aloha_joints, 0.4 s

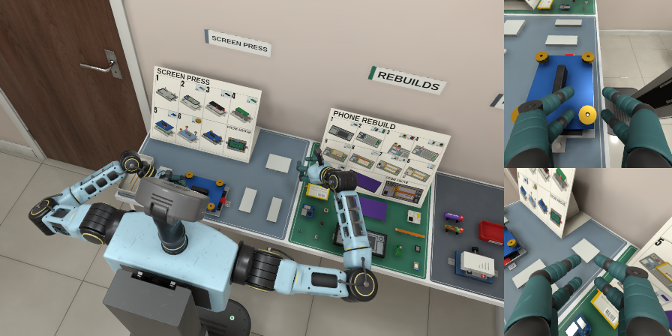R joints 21 72 -11 112 -85 58 -113, 528 -274 169, 54 54 -64, 71 -71 0, 17, tips 19 -17 131, 19 16 131, -19 17 131, -19 -17 131. L joints -1 60 -10 132 -85 71 -141, 338 128 69, 0 -73 -68, -100 0 0, 38, tips 19 27 131, 19 -27 131, -19 -28 131, -19 27 131. Torso joints 673. Base. Camera -315 -275 1399, 53 12 -84, 27 -96 3
[-0.020, 1.043, -0.177, 2.310, -1.476, 1.233, -2.459, 0.34, 0.019, 0.027, 0.131, 0.019, -0.027, 0.131, -0.019, -0.028, 0.131, -0.019, 0.027, 0.131, 0.359, 1.249, -0.197, 1.954, -1.481, 1.019, -1.965, 0.15, 0.019, -0.017, 0.131, 0.019, 0.016, 0.131, -0.019, 0.017, 0.131, -0.019, -0.017, 0.131, 0.673, 0.000, 0.000, 0.000]

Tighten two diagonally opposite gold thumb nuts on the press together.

[0.335, 1.042, -0.358, 2.485, -1.719, 1.466, -1.818, 0.34, 0.019, 0.027, 0.131, 0.019, -0.027, 0.131, -0.019, -0.028, 0.131, -0.019, 0.028, 0.130, 0.658, 1.079, -0.430, 1.933, -1.605, 1.306, -1.929, 0.16, 0.019, -0.016, 0.131, 0.019, 0.016, 0.131, -0.019, 0.018, 0.132, -0.019, -0.017, 0.131, 0.674, 0.000, 0.000, 0.000]
